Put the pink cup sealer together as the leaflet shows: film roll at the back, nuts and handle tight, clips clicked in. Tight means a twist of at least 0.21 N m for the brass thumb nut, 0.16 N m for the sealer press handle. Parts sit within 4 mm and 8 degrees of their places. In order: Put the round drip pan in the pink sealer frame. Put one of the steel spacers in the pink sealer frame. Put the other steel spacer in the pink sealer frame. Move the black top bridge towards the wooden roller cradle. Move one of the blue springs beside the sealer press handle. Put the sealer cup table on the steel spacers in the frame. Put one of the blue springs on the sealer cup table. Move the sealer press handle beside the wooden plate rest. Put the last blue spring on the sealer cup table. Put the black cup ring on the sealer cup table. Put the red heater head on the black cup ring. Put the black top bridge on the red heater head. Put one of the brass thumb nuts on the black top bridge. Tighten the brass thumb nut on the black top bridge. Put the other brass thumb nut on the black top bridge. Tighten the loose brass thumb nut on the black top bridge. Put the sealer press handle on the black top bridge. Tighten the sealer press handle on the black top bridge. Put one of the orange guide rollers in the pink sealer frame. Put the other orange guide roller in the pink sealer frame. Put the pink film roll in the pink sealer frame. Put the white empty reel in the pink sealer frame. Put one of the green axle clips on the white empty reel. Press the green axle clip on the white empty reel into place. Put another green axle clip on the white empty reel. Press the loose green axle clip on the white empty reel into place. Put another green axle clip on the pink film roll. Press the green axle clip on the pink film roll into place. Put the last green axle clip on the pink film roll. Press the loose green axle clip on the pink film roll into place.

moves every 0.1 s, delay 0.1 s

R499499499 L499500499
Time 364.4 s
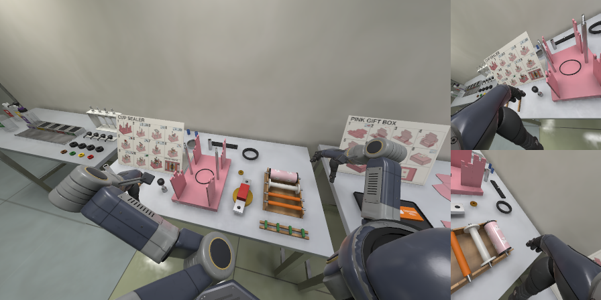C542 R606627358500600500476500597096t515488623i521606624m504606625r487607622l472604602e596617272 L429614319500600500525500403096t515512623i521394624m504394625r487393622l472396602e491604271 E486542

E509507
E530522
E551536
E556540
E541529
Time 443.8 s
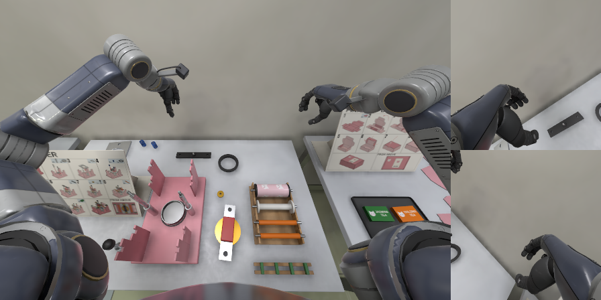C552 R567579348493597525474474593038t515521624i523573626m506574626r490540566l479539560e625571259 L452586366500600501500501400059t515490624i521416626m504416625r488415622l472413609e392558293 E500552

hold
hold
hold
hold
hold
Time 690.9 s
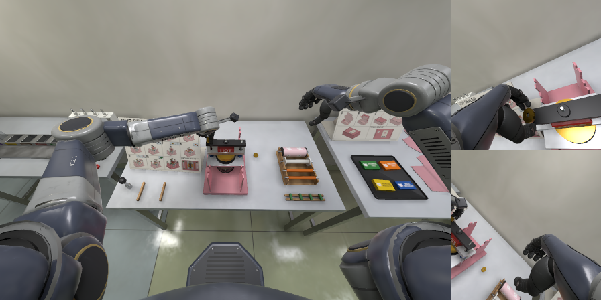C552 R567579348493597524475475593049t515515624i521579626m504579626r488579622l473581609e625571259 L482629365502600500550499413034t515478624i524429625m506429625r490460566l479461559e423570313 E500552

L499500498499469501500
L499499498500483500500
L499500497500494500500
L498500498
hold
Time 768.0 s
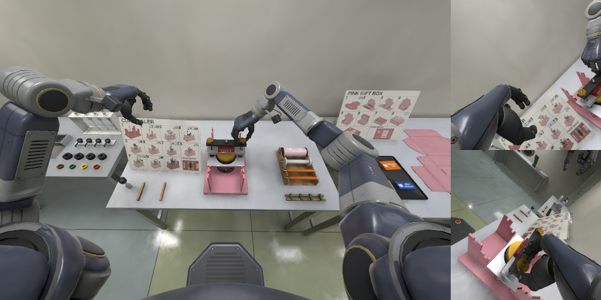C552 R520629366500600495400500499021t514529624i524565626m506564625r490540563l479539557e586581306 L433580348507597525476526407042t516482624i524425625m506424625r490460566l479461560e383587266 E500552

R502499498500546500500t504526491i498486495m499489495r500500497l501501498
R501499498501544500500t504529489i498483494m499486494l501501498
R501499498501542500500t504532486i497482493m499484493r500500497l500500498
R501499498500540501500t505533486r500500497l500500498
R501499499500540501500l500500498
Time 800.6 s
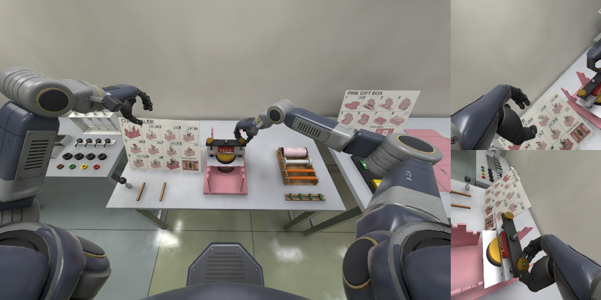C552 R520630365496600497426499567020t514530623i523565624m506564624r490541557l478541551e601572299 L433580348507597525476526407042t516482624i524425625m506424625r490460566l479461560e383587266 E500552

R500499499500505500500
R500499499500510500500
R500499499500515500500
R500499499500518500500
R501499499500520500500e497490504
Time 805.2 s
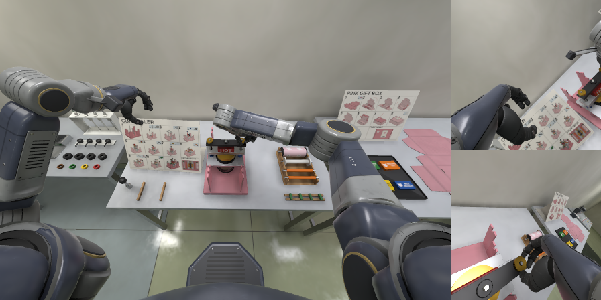C552 R521630364498600503581500559015t511530623i524568625m505553619r489543556l478542551e572574315 L433580349507597525476526407042t516482624i524425625m506424625r490460566l479461560e383587267 E500552

R498498505501467501500t503491501i500508500m501519505r500499504l501498505e530492492
R499499504500459500500t502494501i499504500m501521505l500499504e537490488
R500500499500461500500i500499500m502510503r500499506l501499506e535493486
R501499497500470501500i500496501m501501502
R501499497500482501500m500496500r500499505l501499504
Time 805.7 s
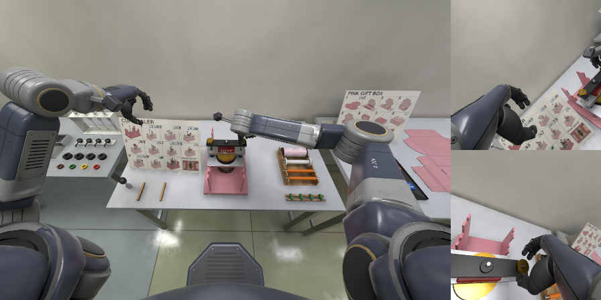C552 R520630365496600502532500595038t515522624i524574625m506575625r490541562l478539557e588570308 L433580348507597525476526406042t516482624i524425625m506424625r490460566l479461560e383587266 E500552

Rr500500502
R500500499500498500500r500500502
R500500499
hold
Re501509498
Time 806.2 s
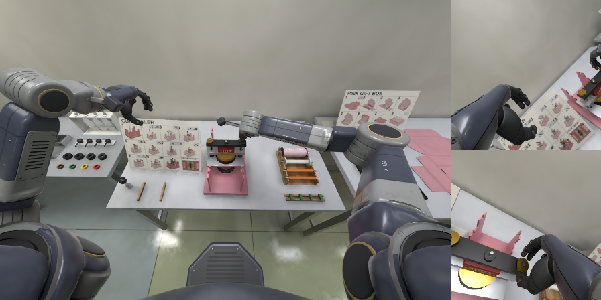C552 R520630365496600501521500598034t515522624i524571626m506571625r490540566l479539559e590571307 L433580348507597525476526406042t516482624i524425625m506424625r490460566l479461560e383587266 E500552

Re499522496
Re497530494
Re494532493
Re494531492
Re494523494
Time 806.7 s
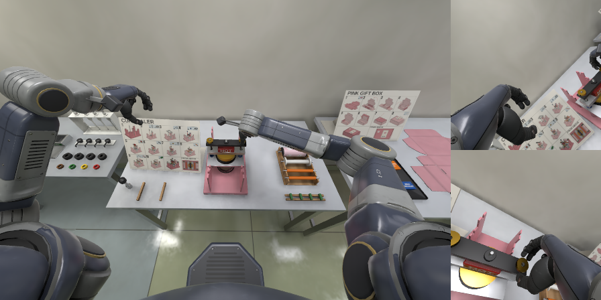C552 R520630365496600501521500598034t515522624i524571626m506571625r490540566l479539559e588585304 L433580348507597525476526407042t516482624i524425625m506424625r490460566l479461560e383587266 E500552

hold
hold
hold
R500500499500501500500t500507500i500494499m500492500
R500500499500502500500t500510500m500489500
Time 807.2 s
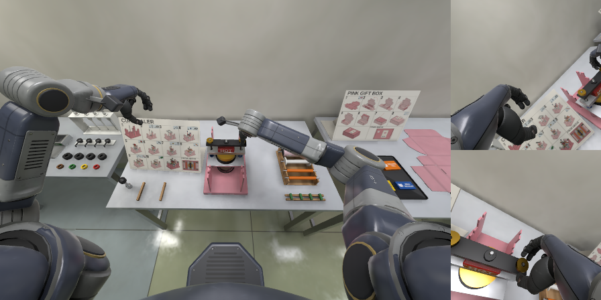C552 R520630365496600501522500598032t515523624i524570626m506570625r490540566l479539559e587587303 L433580348507597525476526407042t516482624i524425625m506424625r490460566l479461560e383587266 E500552

R501499499500503500500t500510501i500494500m500493501
R501499499500505500500t500499500i500501500m501500500
R501500499500508500500t501511497i499495499m500495497r500500499l500500499
R501500499500510501500t503524491i498489496m500488494r500500497l500500498
R500499499501510500500t504533487i498484495m499484493l501500497
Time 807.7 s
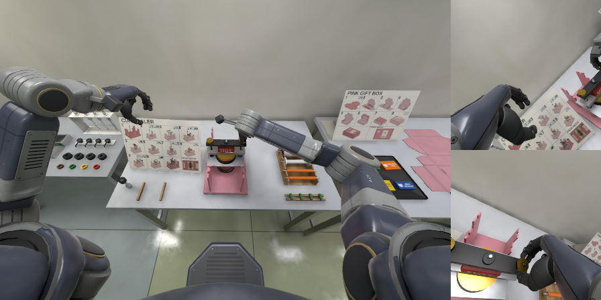C552 R520630365495600501533500594022t514528624i524566625m506563625r490540565l478539559e585588305 L433580348507597525476526407042t516482624i524425625m506424625r490460566l479461560e383587267 E500552

R501499499501509500500t504531487r500500497l501501497
R501499499500506500500t505532487i497483495m499485494r500500497
Rl501501498
Rt506531487r500500497l500500498
Rt506528489i498484495m500487494l500500498
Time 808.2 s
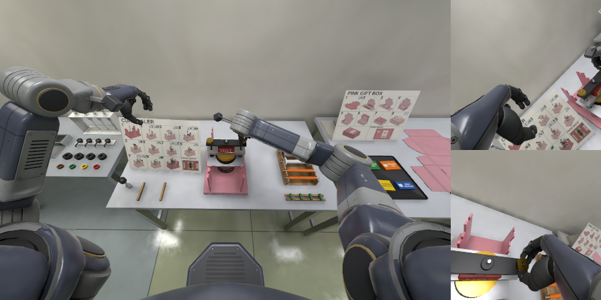C552 R520630365496600502542500591020t513529624i524565625m506562625r490540560l479540554e582588306 L433580348507597525476526407042t516482624i524425625m506424625r490460566l479461560e383587267 E500552

Rt506522492i498488496m500490496r500501497l500500498
R501499499500504500500r500501497l500501498
R500499499500510500500l500501498
R500499499500515500500t505525491i498487496r500501498
R500499499500518500500t507528490i498486496m499488495l500501499
R500499499500519500500t508530488i498485495m499487494r500502499e482498507
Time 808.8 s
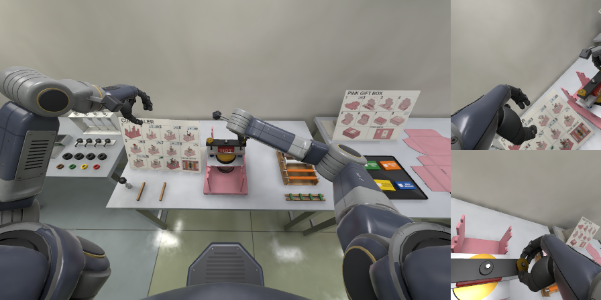C552 R520630365496600503556500583019t511529624i524565625m506562625r490541557l478541551e577589308 L433580348507597525476526407042t516482624i524425625m506424625r490460566l479461560e383587267 E500552

R500499499500519500500t510532487i497485495m499486493
R501499499500519500500t512531487m499485493
R501499498500518500500t514531487
R500499498500515500500
R500499499500512500500
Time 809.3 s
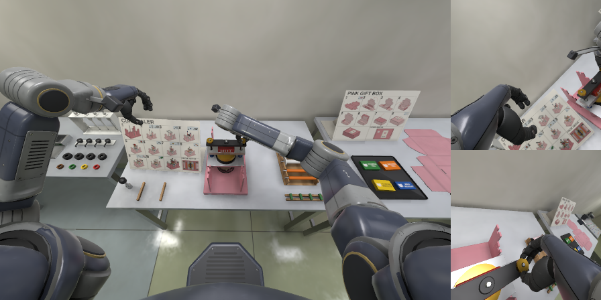C552 R520630364497600504581500559017t508531623i524564625m506561624r490543556l478542551e568589310 L433580348507597525476526407042t516482624i524425625m506424625r490460566l479461560e383587266 E500552

Rt516530487i497484494m500488494
hold
Rt518530487i497483493m500489495
hold
Rt514523492i497487496m500492497 L499501499t499505500i500495500m500495500
R500499500t505508498i499496499m500497499 L488510497499500500500t499507500i500493500m500493500
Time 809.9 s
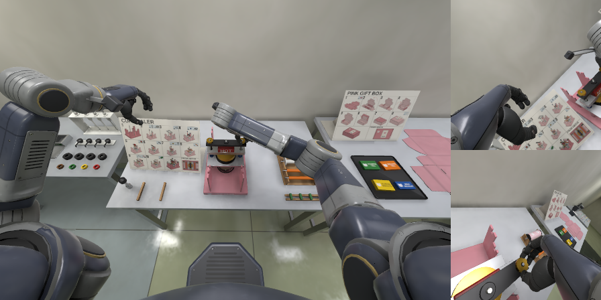C552 R520630365498600504585500553015t508532623i525564625m505559624r490543556l478542551e566589311 L433580348507597525476526407044t515483624i524424625m506423625r490460566l479461560e383588266 E500552

R500499499t500499500i499501500m500501500 L476521495498499500500
Rt500498500i499502500m500502500 L469528494497499501500
R501497499t501497500i499503500m500503500 L465531493497499501500
R504485498501497500500t501496500i500504500m500504500e506491503 L463532493497499501500e505518473
R509472496502493499500t504488501i500511500m500514500r500498504l500499504e514486503 L463533493497499501500e505515476
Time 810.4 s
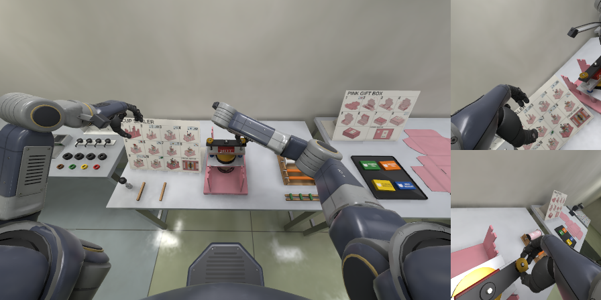C552 R521627364498600505584499554023t508528623i524568625m505563624r490543556l478542551e568588311 L416595345506598520477521405056t515489624i524418625m506418625r490460566l479461560e385598253 E500552

R518468493502487498500t505490501i500508500m501513500r500499504l500499503e527488498 L464532492497499501500e507514480
R526470490503481498500t505493501i500504500m501509501r500498507l501498506e540491491 L465532492496499501500e507512483
R530473488504478498500t504498501l500500503e546491485 L465532493496499501500e506510486
R531474488504478498500r500499505l500500503 L464532493497499502500e506508488
R530474489504478497500r500500502l500500502 L463532493497499502500e505507490
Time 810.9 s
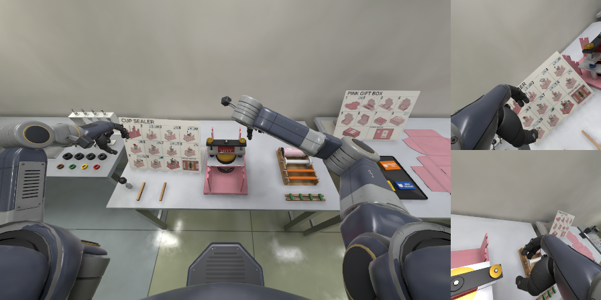C552 R534611360499599511561492579043t514518624i524575625m506576625r490540564l478540557e588582305 L395614342504599514478514403056t515489624i524418625m506418625r490460566l479461560e389605243 E500552

R529473489504478497500r500500502 L463533493497499501500e504505493
R529473488504478498500 L463533493497499501500
R529473488504479498500l501500501 L464532493497498501500
R530473489504479497500 L464532493497498501500
R530474489504478498500l501499501 L463532493496499501500
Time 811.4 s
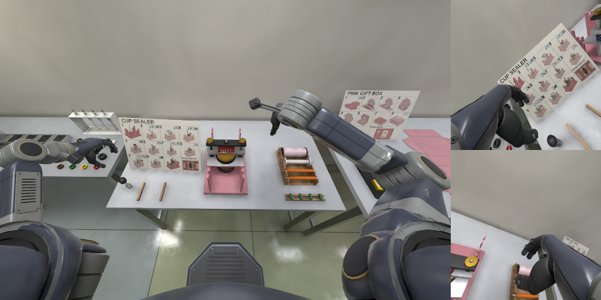C552 R549597355499598518523483596043t514518625i524575625m506576625r490540566l479540559e611579287 L374632338503600508480508402056t515489624i524418625m506418625r490460566l479461560e391607241 E500552

R530474489503478498500 L463532494496499502500
R529474490504478498500e523498459 L464531494497499502500e495494506
R527475490504479498500 L466530493497499501500
R525477490504481498500 L469527494498499501500
R520482493503485498500 L476521496498499501500
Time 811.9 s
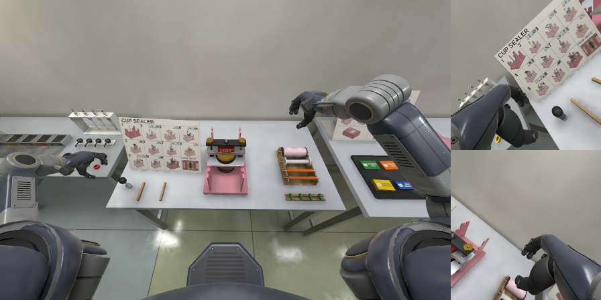C552 R564583350494597524484476596043t514518625i524575625m506576625r490540566l479539560e622579266 L355649335501600501482501402056t515489624i524418625m506418625r490460566l479461560e388604245 E500552

R514488495502490499500 L483514497
R508494497 L491507498
R503498498500499500500 L498502498500500501500
hold
hold
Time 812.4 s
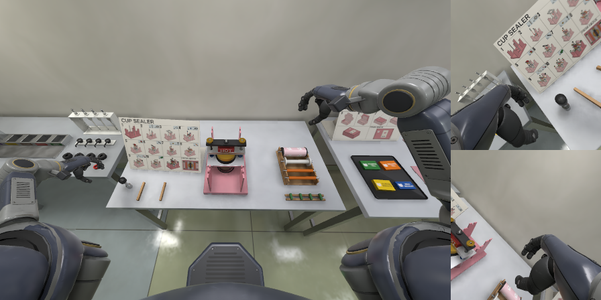C552 R568579349493597525475474593043t514518625i524575625m506576625r490540566l479539560e623579263 L350654334500600500482500402056t515489624i524418625m506418625r490460566l479461560e388604247 E500552

hold
hold
L501499500
hold
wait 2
B500495500
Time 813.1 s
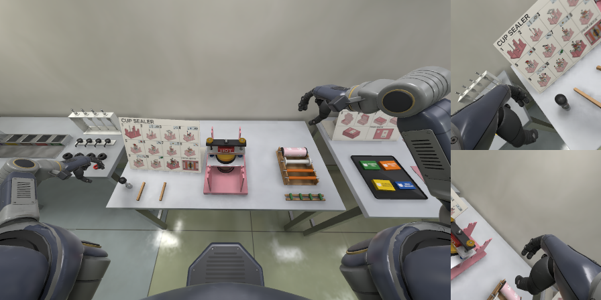C552 R568580349493597525475474593043t514518625i524575625m506576625r490540566l479539560e623579263 L350654334500600500482500402056t515489624i524418625m506418625r490460566l479461560e388604247 E500552

B500483500
B500468500
B500459500
B500459499
L503497499 B500470499
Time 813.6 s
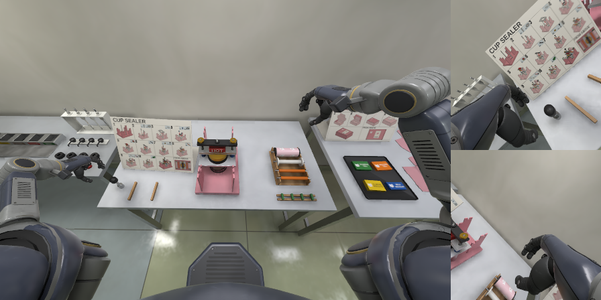C552 R568580349493597525475474593043t514518625i524575625m506576625r490540566l479539560e622579262 L350653334500600500482500402056t515489624i524418625m506418625r490460566l479461560e387604247 E500552

B500486500
hold
hold
hold
hold
